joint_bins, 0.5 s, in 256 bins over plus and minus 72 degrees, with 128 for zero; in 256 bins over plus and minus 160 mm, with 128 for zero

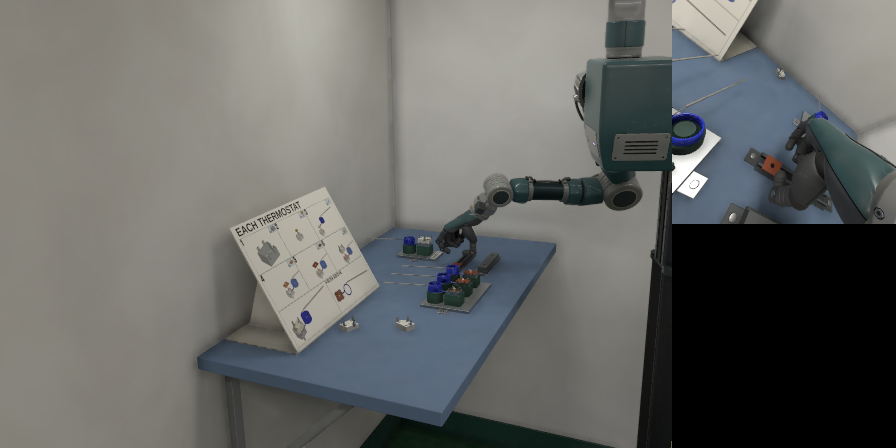R joints -22 31 3 118 10 -61 33, 393 -307 39, 2 -1 -100, 95 -30 2, 20, tips 17 23 106, 17 72 108, 6 43 74, -10 40 66, -21 39 59. Torso joints 783. Base. Camera 365 1502 642, 19 -94 -27, -98 -19 -5

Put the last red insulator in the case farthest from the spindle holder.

128 125 126 121 125 135 128 53 128 128 128 128 128 128 128 128 128 128 128 128 128 128 128 128 128 128 128
